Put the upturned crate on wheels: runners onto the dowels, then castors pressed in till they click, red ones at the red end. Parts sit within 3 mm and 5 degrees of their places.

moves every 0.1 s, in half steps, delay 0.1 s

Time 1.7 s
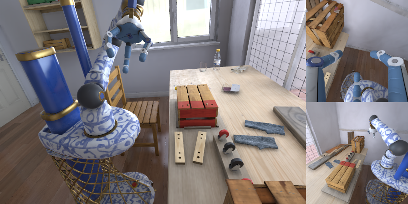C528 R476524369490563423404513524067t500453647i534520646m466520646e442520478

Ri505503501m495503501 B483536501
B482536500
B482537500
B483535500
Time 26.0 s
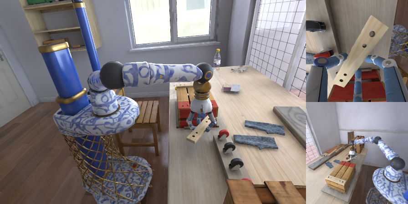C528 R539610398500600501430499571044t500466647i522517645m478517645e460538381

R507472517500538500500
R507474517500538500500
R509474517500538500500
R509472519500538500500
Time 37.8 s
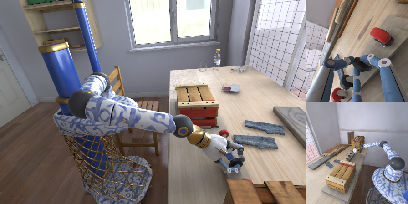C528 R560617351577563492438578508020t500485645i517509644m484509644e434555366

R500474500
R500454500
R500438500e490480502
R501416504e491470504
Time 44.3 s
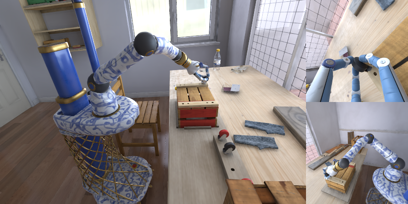C528 R572592494575566502434575500017t500485644i517506644m485506644e486522426

R500494500t500533476m539479461
Ri460479462
hold
R498498500
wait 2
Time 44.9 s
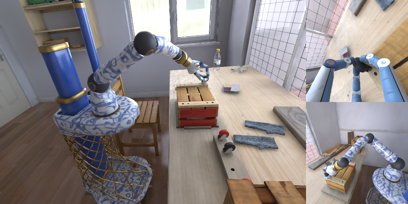C528 R572591494574567502433574500018t500485645i517507644m484507644e486522427

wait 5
Rt500531479i462479464m538479463
Rt500516491i478488486m522488486
Rt500499500i499500500m501500500
R500498500i501500500m499500500
R500500500t500499500i501500500m499500500
Rt500499499i501500499m499500499
Rt500497500i501501500m498501500
Rt500497500i502502500m498502500
hold
Ri501501500m499501500
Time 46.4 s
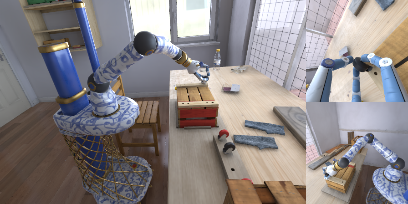C528 R572591494574567502433575500027t500480645i521510645m480509645e486522427

Rt500497501i500501501m499501501
R492486499t500490501i505505501m494505501
R479464498i504504502m495505502
R466454478t500492501i505505501m494505501
R461456450500502500500t500495501i505503501m495504501e452460458
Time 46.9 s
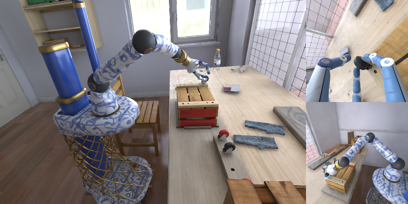C528 R569587493575566502434575500040t500471646i524513646m476513646e482517425

R464472423i504503500e447468442
R473494405500502502500e444478437
R479508396500504502500t500499500i501501500e446486436
R483516395e448494438
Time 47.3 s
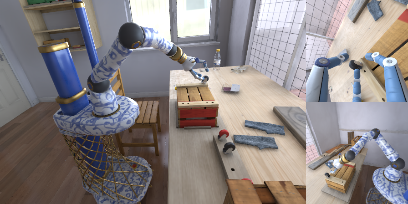C528 R562583476575567501433575501049t500468647i528516646m472516647e470512412

R486518397500504500500e451498442
R488522397e451502444
R488522397500504500500e452506448
R488522397e450508450
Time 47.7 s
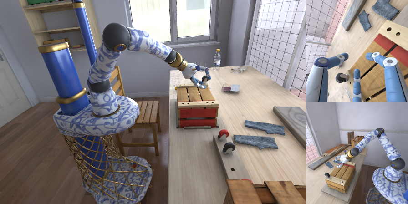C528 R559587454575566500434575503050t500467647i529516646m472516647e459512399

R488522397500504502500e451510454
R488522397500504502500e452512458
R488520399500504500500e455512461
R488520397498504500500e455512465
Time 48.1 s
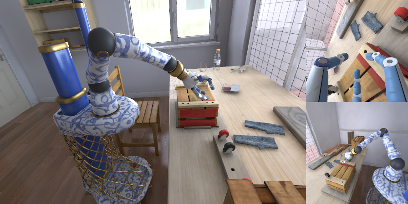C528 R556591431574567498433574505050t500467647i529516646m472516647e448514390

R488522397498504500500
R488522397500504500500
R488522397500504500500
R490520398e468514479
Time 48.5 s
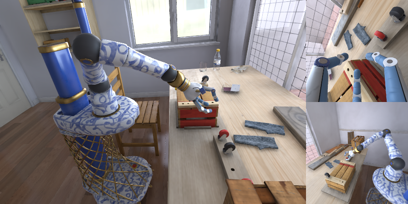C528 R554596409574567496434574506050t500467647i529516646m472516647e439517384

R490522398500504500500
R490526398
R495530405
R499532413498502500500
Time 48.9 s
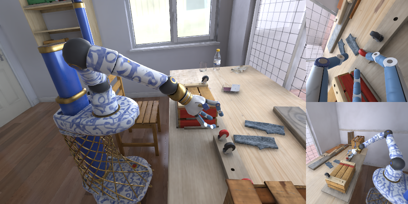C528 R552601387574567494434575508050t500467647i529516646m472516647e435519381

R505534428498504500500e512518490
R511534447e516526487
R514532467e516528487
R513526483e514528487
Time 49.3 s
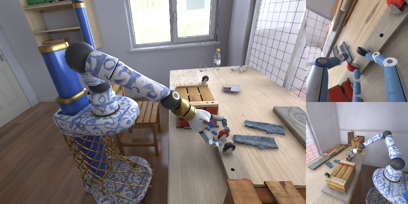C528 R553609373574567493434575508050t500467647i529516646m472516647e439523379

R509516494e508520488
Re503510493
hold
R500500500
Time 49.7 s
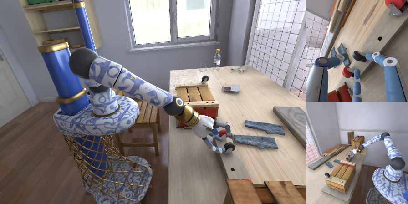C528 R555612372574567493434575508050t500467647i529516646m472516647e440526378

Rt500501500m501499500
R508506501t500505500i496498500m504497500
R520514498500500502500e522514500
R528520497t500504500i496498500m504498500e529518501
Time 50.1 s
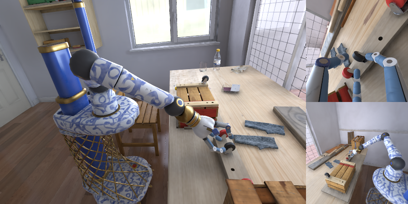C528 R557613371574567493434574509043t500471647i526515646m474515647e442527378

R528520499t500502499i497498499m503498499e528520499
R522518498t500508497i490494496m510494496e522520498
R516512497t500502499i498499499m503498499e514516498
R510508500t500506498i493496497m508496497e508510499
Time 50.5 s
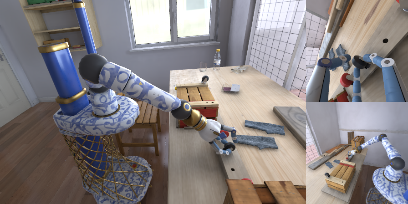C528 R562617371574567493433574509029t500477645i520511644m481510644e447531378

Rt500496502i504502502m495503502e502502500
hold
Rt500496502i505503503m495503503
Rt500504500m498501501
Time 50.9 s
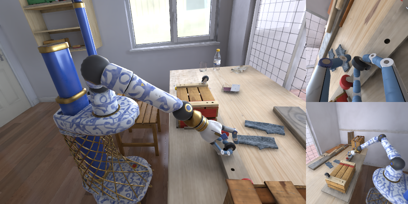C528 R562618371574567493433574509037t500474646i523513646m477513646e448532378

Rt500505500
Rt500505500
Rt500504501
Rt500504500
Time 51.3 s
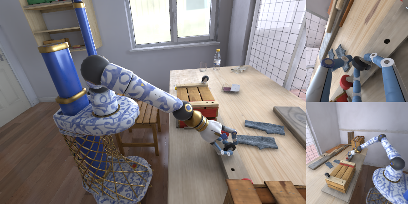C528 R562618371574567493433574509034t500479647i524514647m477513647e447532378

Rt500505500
Rt500502499i496498499m503499499
Rt500507497i489494496m510494496
Rt500513493i482490491m517490492
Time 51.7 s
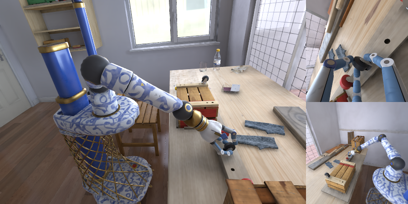C528 R562617371574567493433574509028t500482646i521512646m480512646e447532378

Rt500516491i480488489m520489489
Ri483490491m516491491
Rt500515492m516491491
Rt500515493i483491491
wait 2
